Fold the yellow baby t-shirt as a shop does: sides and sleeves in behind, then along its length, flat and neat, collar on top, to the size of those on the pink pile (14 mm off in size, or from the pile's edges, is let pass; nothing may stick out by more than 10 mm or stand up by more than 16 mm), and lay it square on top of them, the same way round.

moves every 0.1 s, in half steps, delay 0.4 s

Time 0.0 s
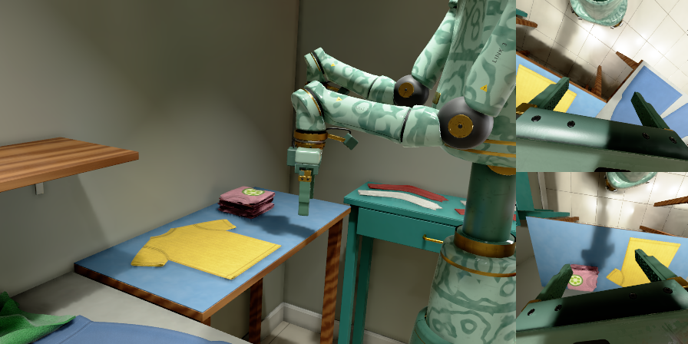C513 R544558611501600500482500402110e601518570 L529575495500600499482499402110e592522460

hold
R500498500
R497496500502496501500
R492490501504490501500
R485486503509484502500
R476480504513476503500
R472474503515468504500e496496507
R466466500517462504500e495496512
R459462500520456504500e492496509
R454456496524452502500e490494509
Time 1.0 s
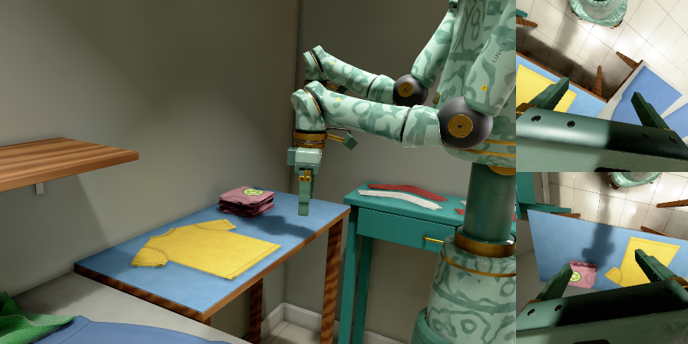C513 R542556611500600503489503401110e600517570 L529575495500600499482499402110e592522460

R448448493530446501500e491494511
R445444488533438501500e491492511
R441442480537432499500e491492511
R439436473541430498500e490492512
R438434462545426496500e489492514
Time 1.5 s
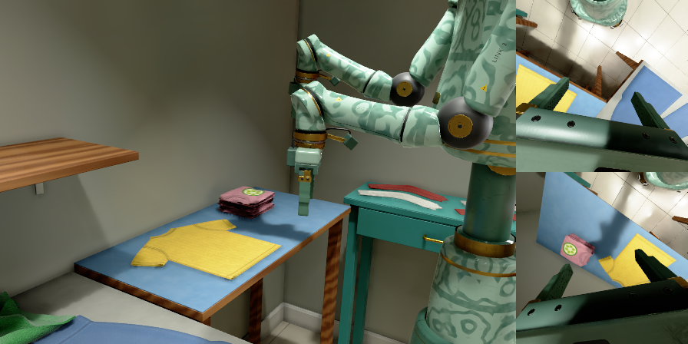C513 R532547611492598520527521406110e598516572 L529575495500600499482499402110e592522460

R439434452550422492500e489490514
R439432442556418489500e489490514
R442434429560416487500e490490515
R448440415565416484500e490490518
R456446406575414482500e492490519
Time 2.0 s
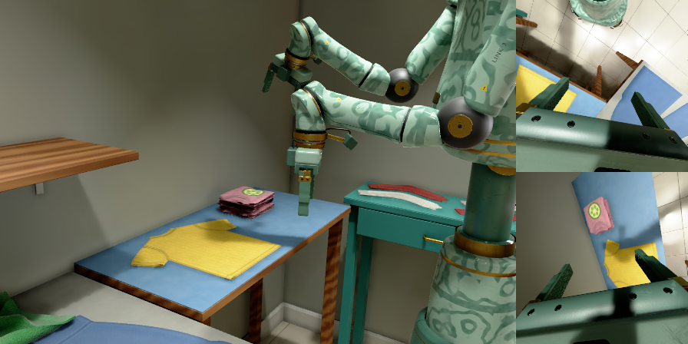C513 R515530605472586543576547455110e595514576 L529575495500600499482499402110e592522460

R460448401586410481500e495490522
R463446404605408480500e499488530
R466438419626412483500e502488538
R468428442641422490500e508490543
R469420459646436496500e513490547
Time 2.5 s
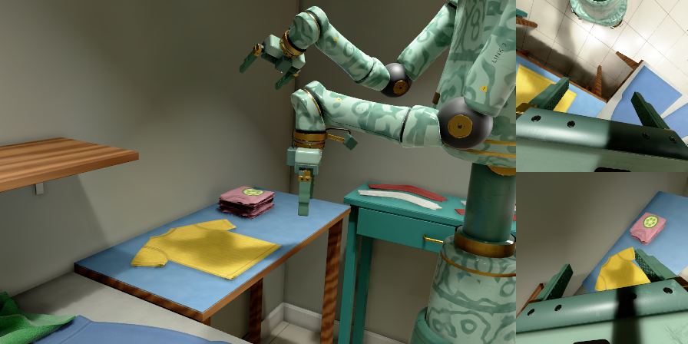C513 R500513583441561553580532552110e592511580 L529575495500600499482499402110e592522460

R476420467645450504500e514490548
R485426464644460511500e517490548
R496436458645468516500e520488548
R505454450645474519500e520486545
R514476439645476522500e518484544
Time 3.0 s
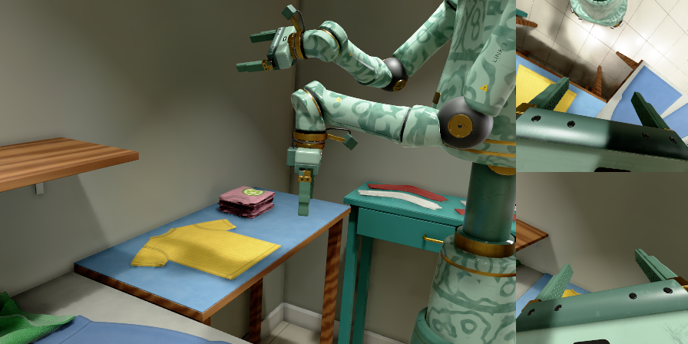C513 R490495564408510538520430568110e592507590 L529575495500600499482499402110e592522460

R521494431640476525500e517482542
R529512425632472529500e511478537
R534530422621466530500e505476535
R541542422608460527500e497472529
R546546426593456523500e490468525
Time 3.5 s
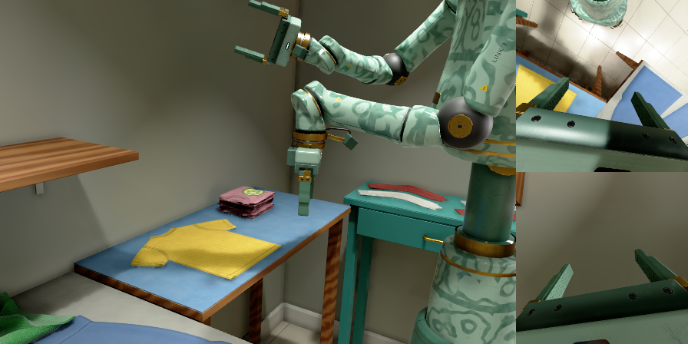C513 R490481550405472490529419449110e597504602 L529575495500600499482499402110e592522460

R549548432581452518500e481464520
R553550440572450510500e474462515
R554550454566450502500e473460511
R556550471561452499500
R554548488558454496500
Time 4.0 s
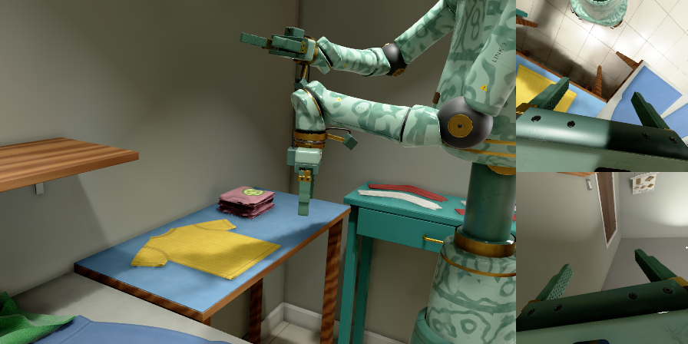C513 R499489531422486438561506421110e597497611 L529575495500600499482499402110e592522460

R550544505556458495500
R546542523556462495500e472454505
R540540536556466495500e475458502
R536534548554470495500e477456502
R528526557551472495500e480456502
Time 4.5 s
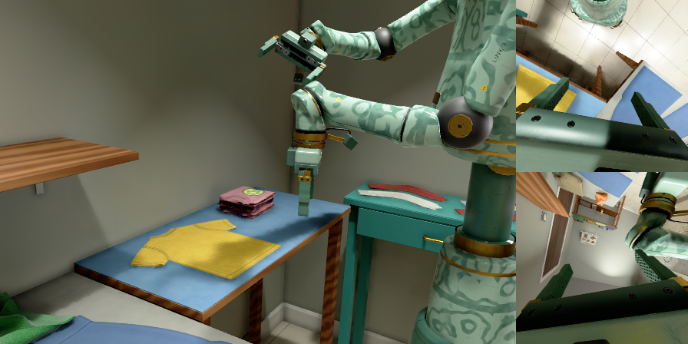C513 R516505518462535414586548482110e590486614 L529575495500600499482499402110e592522460

R522518565549474497500e482458500
R516512568548478498500e485458503
R512506570545482499500e486462501
R508500569541484498500e487464500
R505494566538486498500e490468500
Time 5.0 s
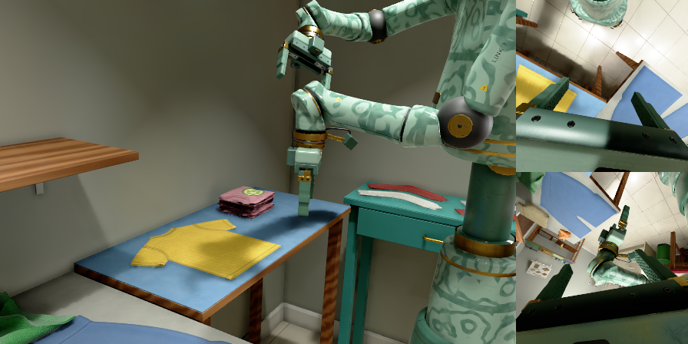C513 R526515527487573432585543530110e584474615 L529575495500600499482499402110e592522460

R503490562535488498500e491474498
R501488555531490500500
R499486548528492500500
R498486543523494501500
R499488536518494500500
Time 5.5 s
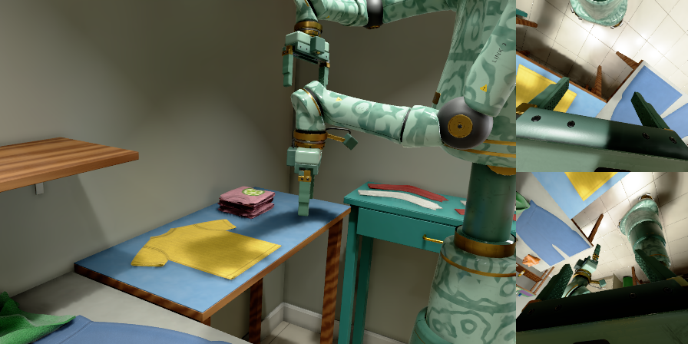C513 R530518546499594467577522560110e581464616 L529575495500600499482499402110e592522460

R498488527516496500500e495494496
R497492519513496500500e497496497
R500494510
R502496504
hold
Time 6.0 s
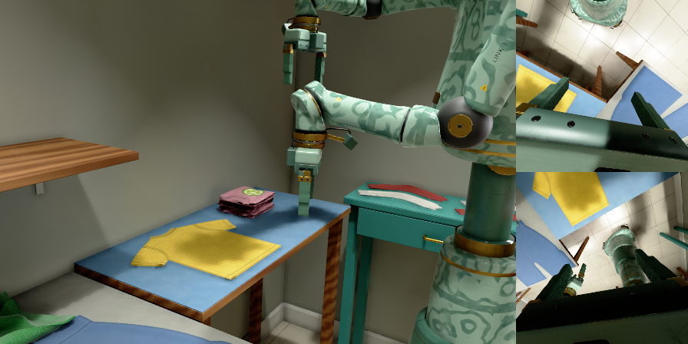C513 R530515561501600494570504571110e580458616 L529575495500600499482499402110e592522460

hold
hold
L500498500
L495486512503506503500
L482462537508520509500
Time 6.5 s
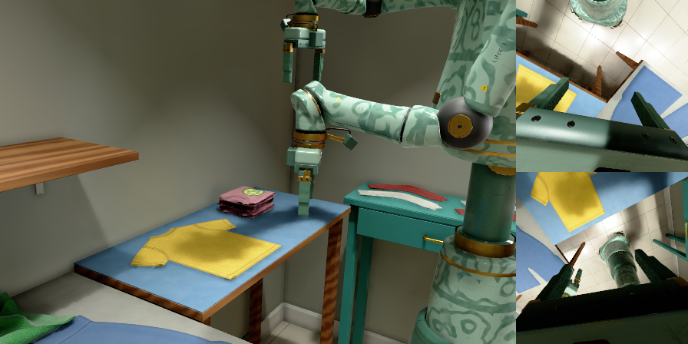C513 R529514564500600500569500573110e579457616 L529575495500600499482499402110e592522460

L471434567513540516500e468488504
L466404597518558522500e451480503
L474376619518576528500e441472508
L494354633517592535500e433464512
L527344637514608540500e427454512
L563350630505622544500e423446511
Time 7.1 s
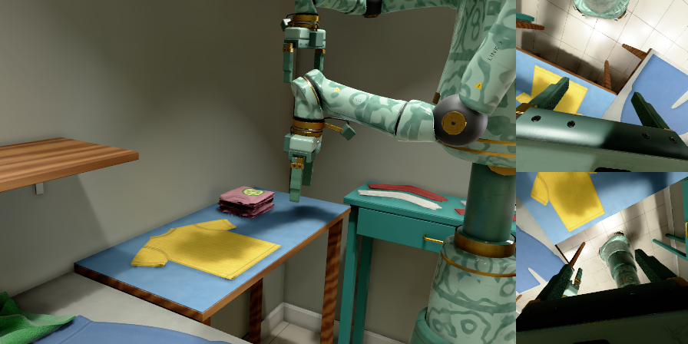C513 R529514564500600500569500573110e579457616 L525567503493600506466503406110e588520461

L598368610499632546500e423438511
L627398582489638545500e426430511
L643436553478638542500e428420515
L640476525469634531500e435412522
L621504502465622520500e447408526
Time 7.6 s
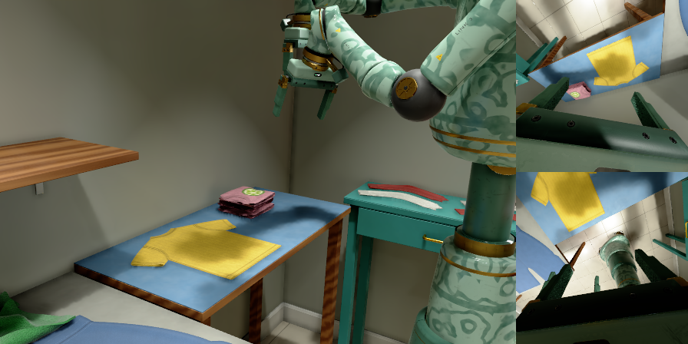C513 R529514564500600500569500573110e579457616 L527529538478592532405488471110e570509464

L598518482461606512500e459410528
L571526468461590506500e469416528
L546526457465572502500e476426522
L527522458470554501500e484440516
L517516464477538499500e490454512
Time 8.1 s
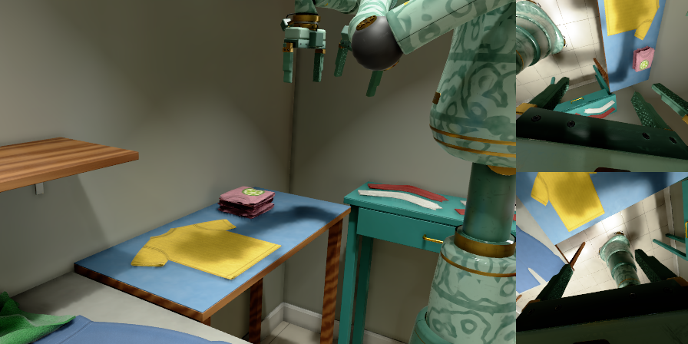C513 R529514564500600500569500573110e579457616 L562515552492595531453469583110e552487469

L508510475486524498500e494468508
L505504488493510499500e497486503
hold
R500500500 L501498498
hold
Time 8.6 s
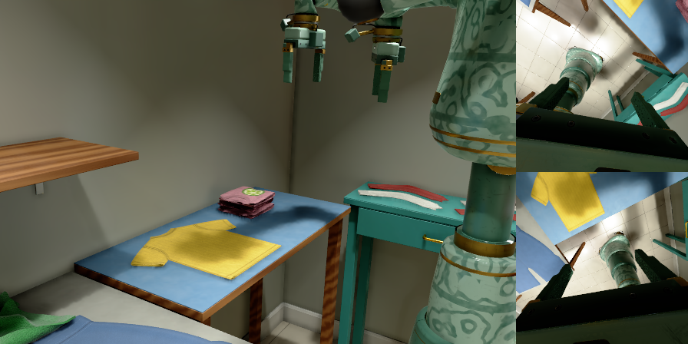C513 R529514564500600500569500573110e579457616 L574521542500600503513497599110e546469475

hold
R501500498 L500502500
R501506498 L500506500
R501512498e498514499 L500512500e497498503
R500520500e500522500 L500520500e496498505
R500526500e500526500 L500526500e496508505
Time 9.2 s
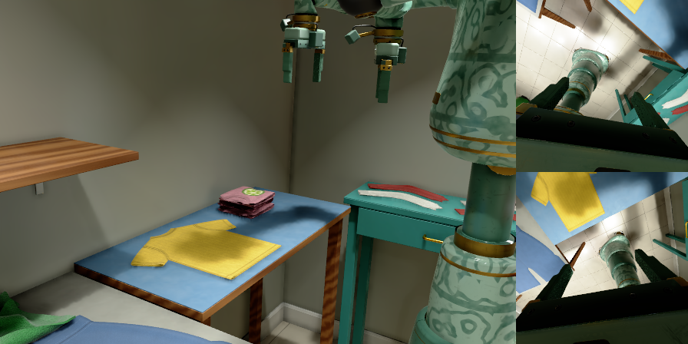C513 R529514564500600500569500573110e579457616 L575521541500600500518500598110e545467475

R500532500e499532502 L501532498e497518503
R502538501e499538502 L501538498e497526503
R500542500e500542500 L501544498e497532503
R501548498e498546499 L502550501e499536504
R501550498e498548499 L500548500e499536504
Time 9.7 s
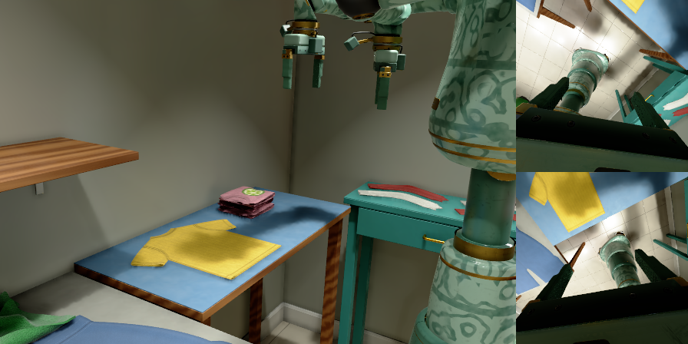C513 R529519564500600500569500573110e579461616 L574526541500600500518500598110e545468475

R500544500e499544502 L500542500e497534503
R500540500e499542502 L501540498e497534503
R503542500e499544502 L501544498e497538503
R501542498e499544502 L500542500e497538503
R500542500e497542500 L500540500e497536503
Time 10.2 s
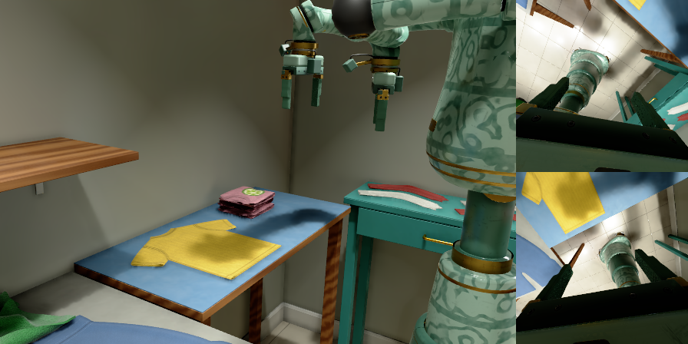C513 R529532564501600500569500573110e579474616 L575539541500600500518500598110e544477476

R500542500e497540500 L501542498e497536503
R500540500e497540500 L501540498e497536503
R501536498e497538500 L501538498e497534503
R503536500e499538502 L500536500e497532503
R502534501e497534503 L500534500e497530503
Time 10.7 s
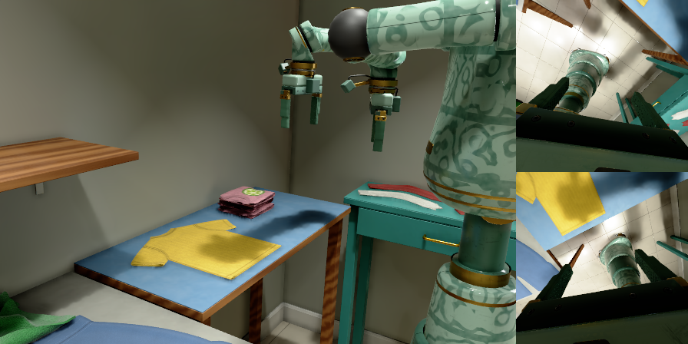C513 R529542564500600500569500573110e579486617 L574550541500600500518500598110e543487477

R500534500e496536502 L501534498e496532505
R501540498e496542502 L501540498498500499500e496536505
R501542498e496542502 L500540500e496536505
R500538500e496540502 L500538500e495536503
R500540500e496542502 L503540500e495538503
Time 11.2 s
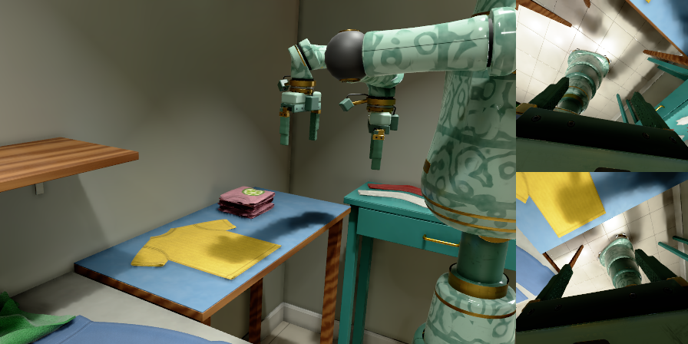C513 R529553564500600500569500573110e578496617 L574561541500600500518500598110e542496477

R501540498e496540502 L503540500e495536503
R501538498e496538502 L500538500e495534503
R500536500e495538503 L500538500e495534503
R500536500e495538503 L500536500e493534505
R502540501e495540503 L500538500e493536505
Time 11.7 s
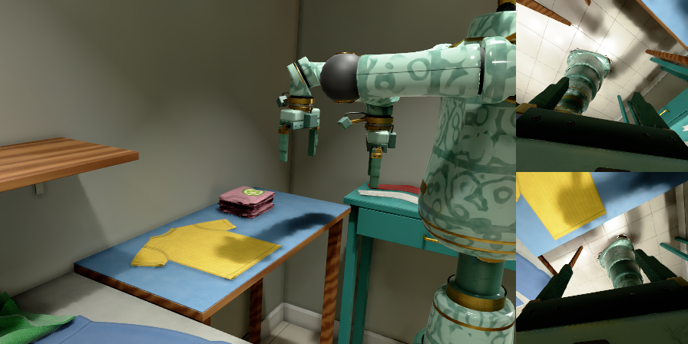C513 R529566564500600500569500573110e577508618 L575573541501600500518500598110e541506478

R502542501e495542503 L501542498e493536505
R501542498e493542502 L501542498e493536505
R501536498e493538502 L500536500e493534505
R500534500e495536503 L500536500e493534505
R500536500e493538502 L501536498e493534505
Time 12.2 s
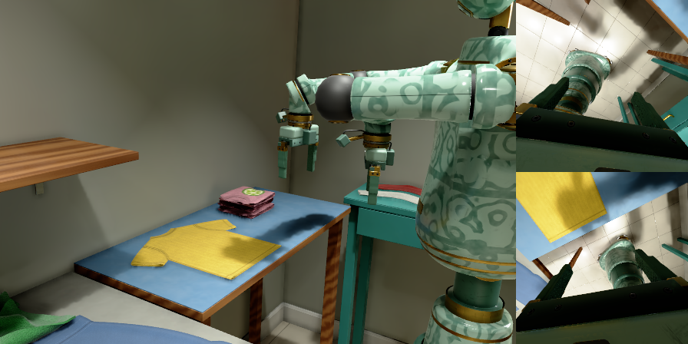C513 R529577564500600500569500573110e576519619 L574584541501600500518500598110e540516479

R501538498e492538504 L501536498e493532505
R501538498e492538504 L500538500e492532506
R500538500e492538504 L500538500e492534506
R502536501e493538505 L501538498e492534506
R503536500e493538505 L501536498e492532506
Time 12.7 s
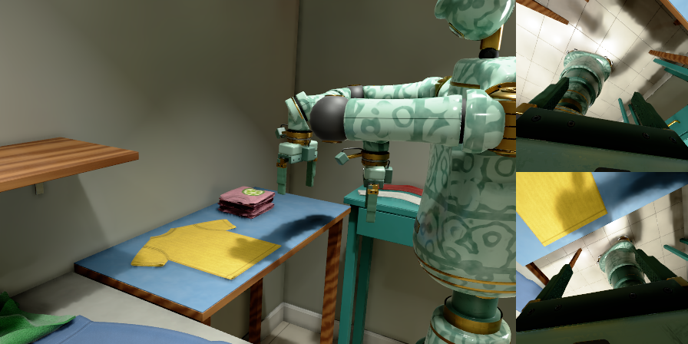C513 R529587564500600500569500573110e575530620 L574595541501600500518500598110e538526481

R501534498e492536504 L502534501e492530509
R500534500e491536505 L500534500e492528509
R502530501e491534505 L501530498e491526508
R500522500e491528505 L501524498e491520508
R501516498e493518502 L501516498e495510506
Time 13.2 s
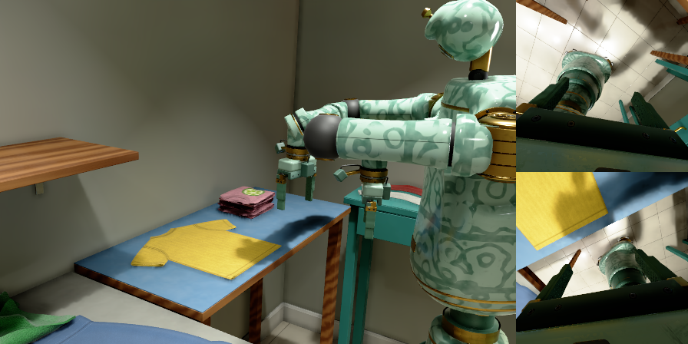C513 R529597564500600500569500573110e573540622 L574604541501600500518500598110e535535482

Re496508502 L501510498e499502504
L503504500
hold
hold
hold
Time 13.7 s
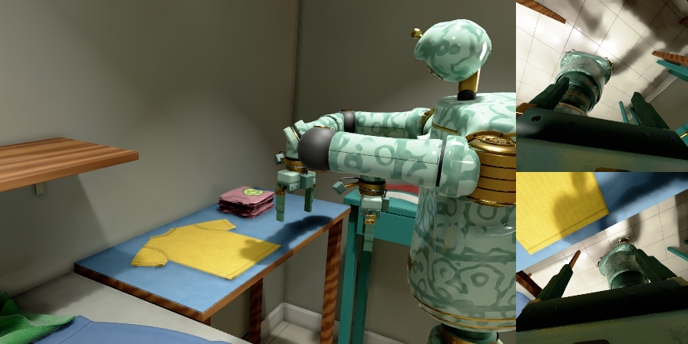C513 R529605564500600500569500573110e571548623 L574613541501600500518500598110e533541484

hold
L500500500 B500500499
B500500490
B500500474
B500500458
B500500446
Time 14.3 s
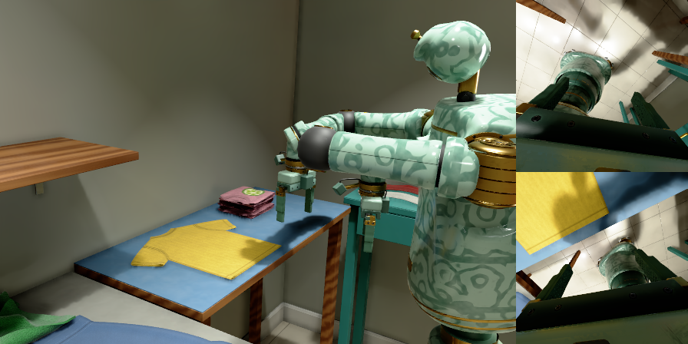C513 R529605564500600500569500573110e571548624 L575613541501600500518500598110e533541485

B500500438
B500500435
B500500437
L501500498502500501500 B500500445
B500500457
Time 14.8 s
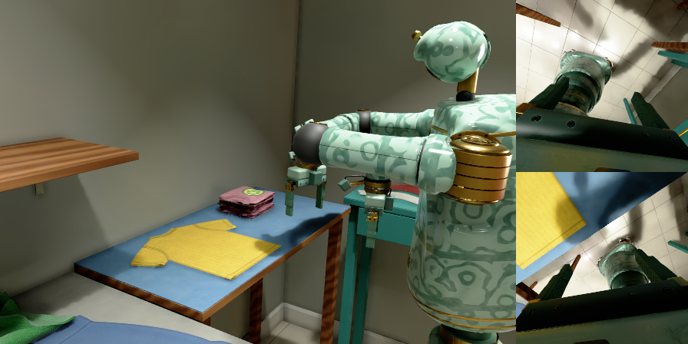C513 R539606578500600500578500562110e585548630 L580613549501600500532500595110e531541496

B500500472
B500500488
B501500498
B503501501
B506502501
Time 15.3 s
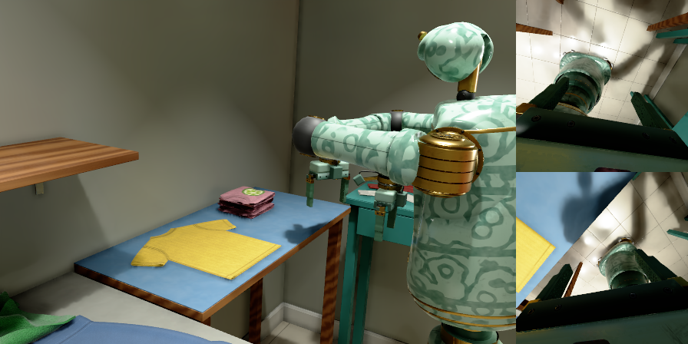C513 R555606595500600499589500546110e614548637 L590613558500600500549500587110e532541518

B508503500
B510504500
B512505500
B514505500
B516506500
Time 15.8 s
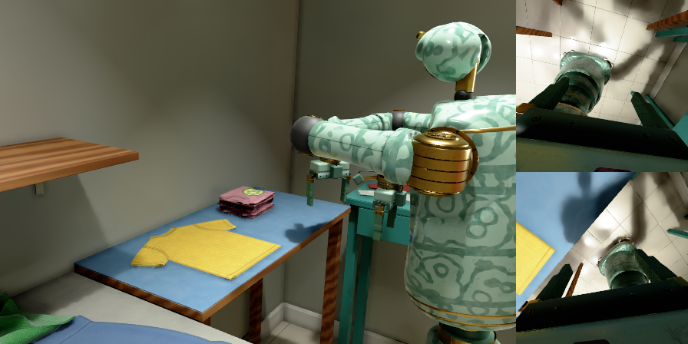C513 R555606597500600499590500544110e615548638 L589613559500600500551500586110e531541521

B518506500
B520507500
B522508500
B523508500
B523508500
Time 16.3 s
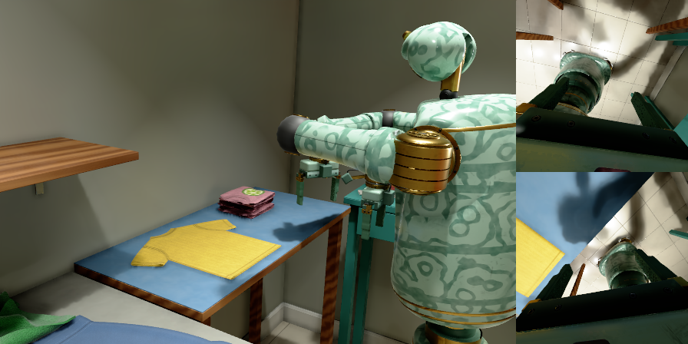C513 R548606598500600499590500544110e608548639 L582613560500600500551500586110e524541522

B524509500
B525509500
B526509500
B527509500
B527510500
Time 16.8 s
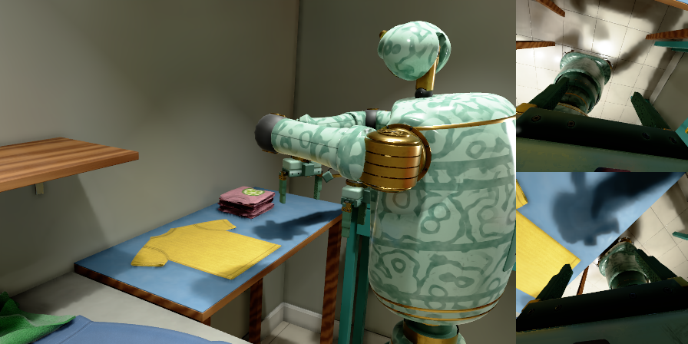C513 R534606601500600499590500544110e595548642 L568613563500600500551500586110e511541525

B526510500
B526509500
B526509500
B525509499
B524509499
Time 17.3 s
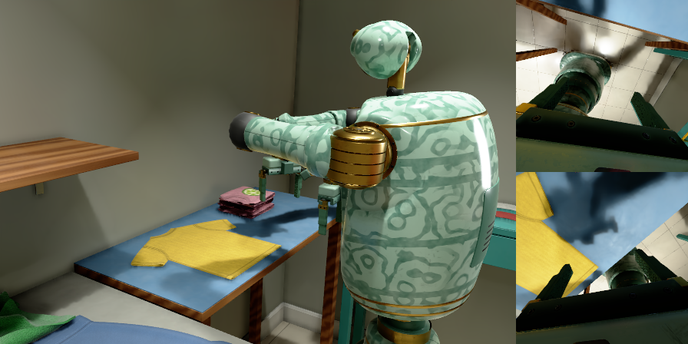C513 R519606604500600499590500544110e580548645 L553613566500600500551500586110e496541528

B523508500
B522508500
B521508500
B520507500
B518506500
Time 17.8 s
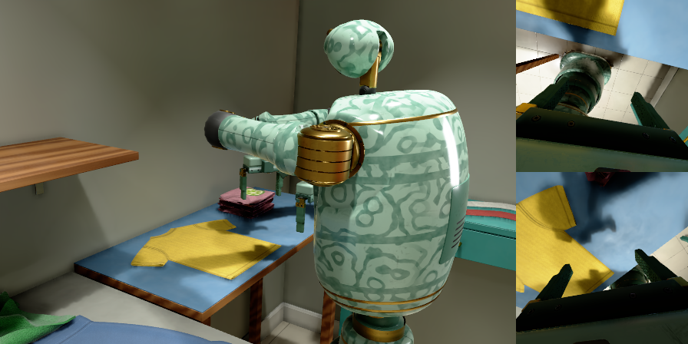C513 R506606607500600499590500544110e566548648 L540613569500600500551500586110e481541531

B515505500
B513505500
B512504500
B510504500
B507503500
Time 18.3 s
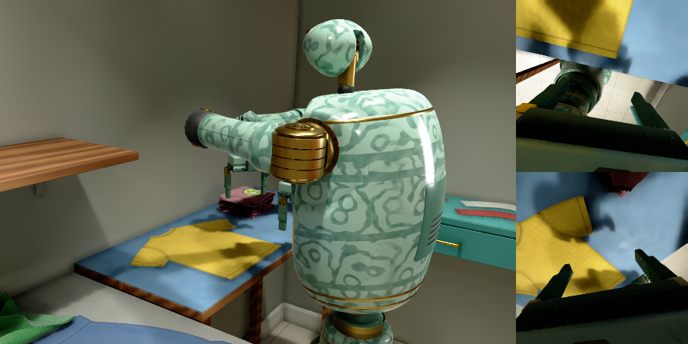C513 R494606609500600499590500544110e554548650 L528613571500600500551500586110e470541533

B505502500
L503498500
hold
hold
hold
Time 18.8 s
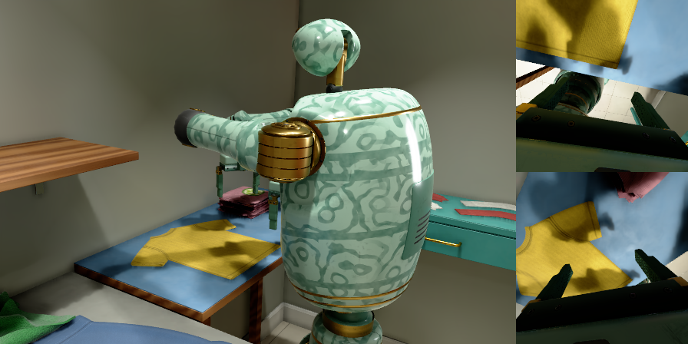C513 R488606610500600499590500544110e548548651 L522613572501600500551500586110e463541534

hold
R491522511500500500480 L496514507500500500480
R482544522500500500460 L493530512500500500460
R478552526500500500470 L491536514500500500470
R478552523502500501479 L490536515500500500479
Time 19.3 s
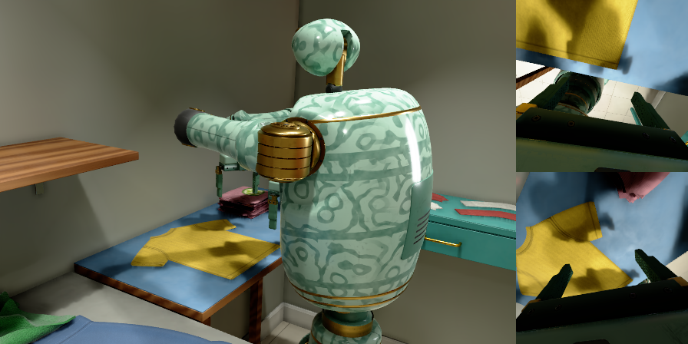C513 R487606610500600499590500544110e547548651 L521613572500600500551500586110e463541535

R480550525 L493534515
R480550525502500501479 L493534515502500501479
R480550525 L490536515
R479548522 L491534514500500500500
R487538513 L495528509
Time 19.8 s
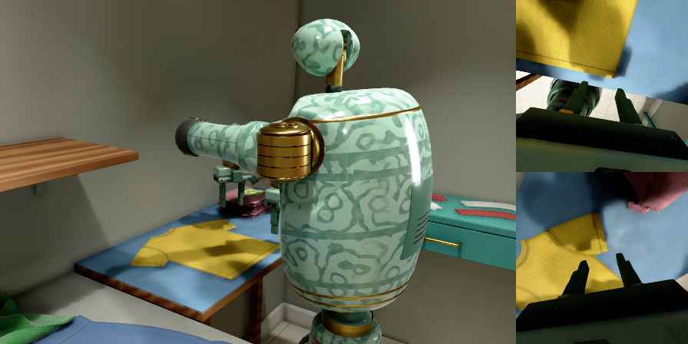C513 R482618616501600500590500544049e546555650 L519622576500600500551500586049e463546535

R496526505 L500522503
R502520501 L500520500
R501518498 L501518498
R501510498 L501510498
hold
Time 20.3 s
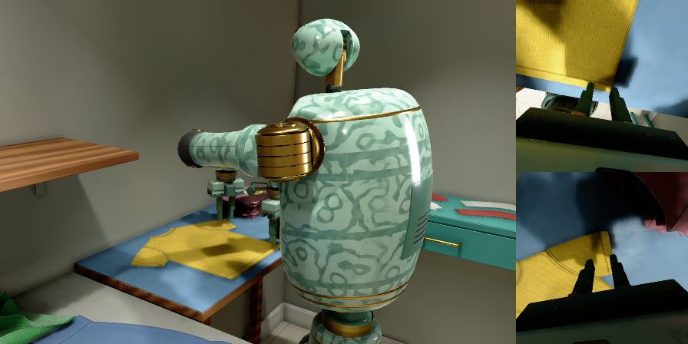C513 R477631621501600500590499544028e544563647 L517631579500600500551500586028e465554535

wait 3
R500500500 L500500500
R500504500 L500502500
L500504500
R501504498 L501504498
R501506498 L501504498
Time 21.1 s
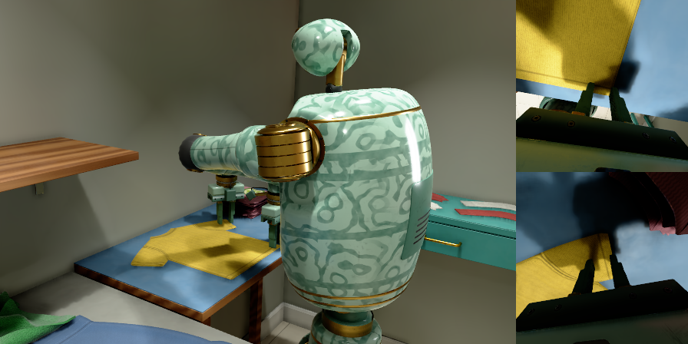C513 R478634621500600500590500544028e544565646 L517634579500600500552500586028e465556535

R500506500 L501504498
R500504500 L500504500
R501506498 L500506500
hold
R501504498 L500504500
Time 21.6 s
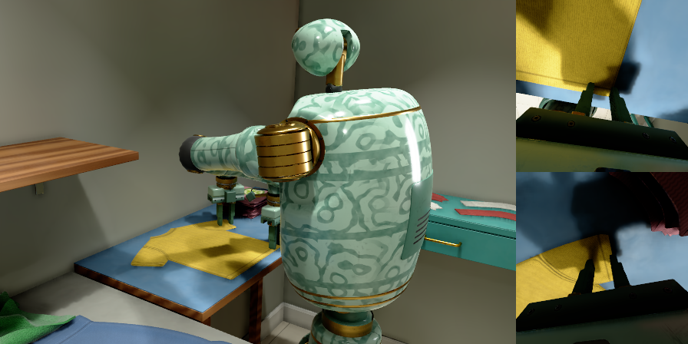C513 R478635622500600500590500544028e544566646 L517635579500600500551500586028e466557535

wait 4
R498506499500500500495 L500504497500500500495
R497504497
R497504497500500500495 L498504496500500500495
R497504497 L497504495
R497504497499500502496 L497504495500500500496
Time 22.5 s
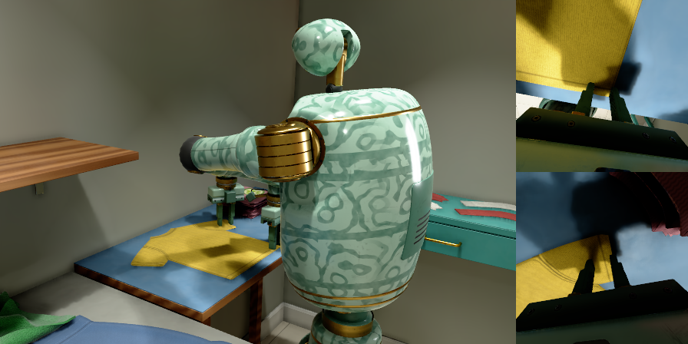C513 R478635622500600500590500544028e544566646 L517635579500600500551500586028e466557535

R495504496 L497504495
R495504496498500499496 L497504495500500500497
L495504493
R497506497500500500497 L495504496500500500497
R497504497 L497504495
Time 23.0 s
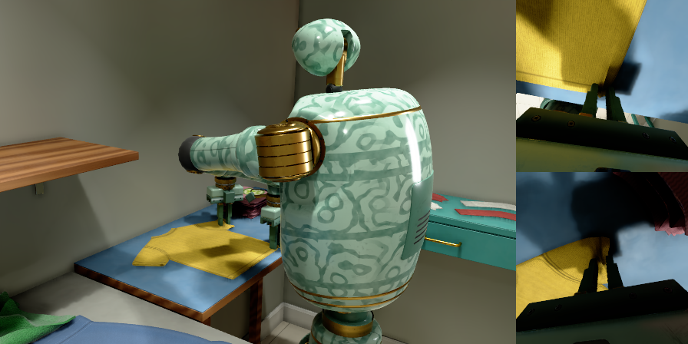C513 R477635621500600500590500543016e543566645 L517635578500600499552500586015e465557535

R497504497500500500497 L497506495500500500497
R495506496 L495504493
hold
R498504499
L498506499
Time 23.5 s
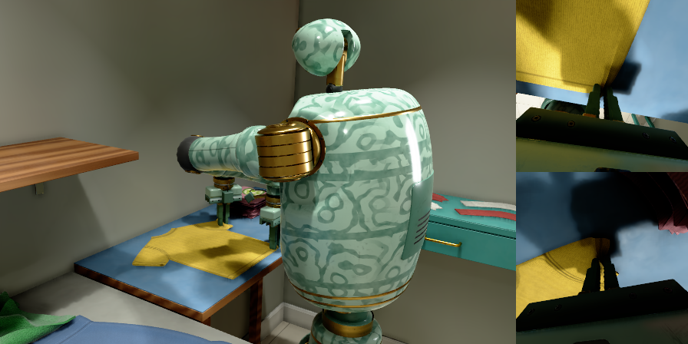C513 R476635620500600500590500543004e542566645 L516635577500600500552500586004e464557534

R498504499500498500490
hold
R501506498500500500500 L498504499
hold
R501504498
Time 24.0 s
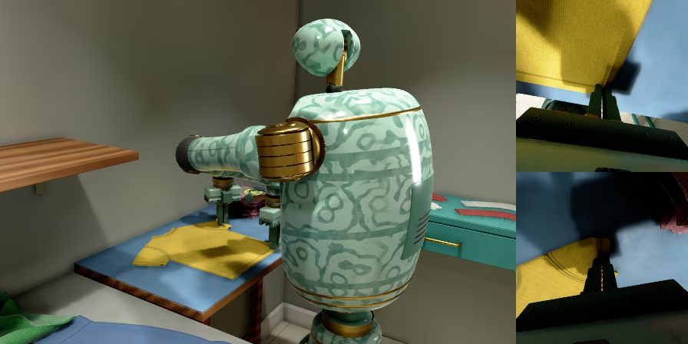C513 R475635620500600500590500543003e542566644 L516635577500600500552500586004e464557533

hold
L498506499
hold
R500506500 L498504499
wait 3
R501504498 L498506499
hold
L498504499
R501506498
hold
hold
L498506499
hold
R500504500
L498504499
R501506498
hold
hold
L498506499
R500504500
hold
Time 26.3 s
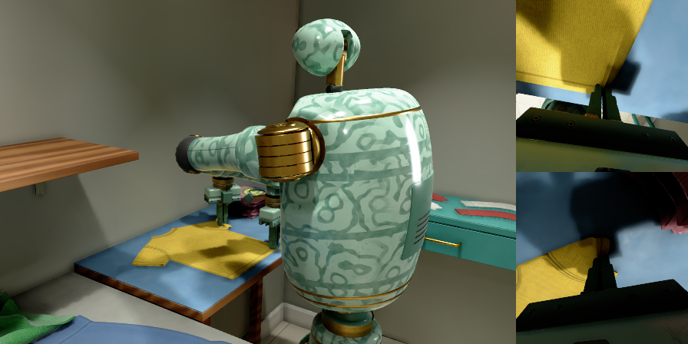C513 R475635620500600500590500544003e542566644 L516635577500600500552500586004e464557533

L498504499
R501506498
hold
hold
L498506499
R500504500
hold
L498504499
R501506498
hold
hold
L498506499
R500504500
hold
L498504499
R501506498
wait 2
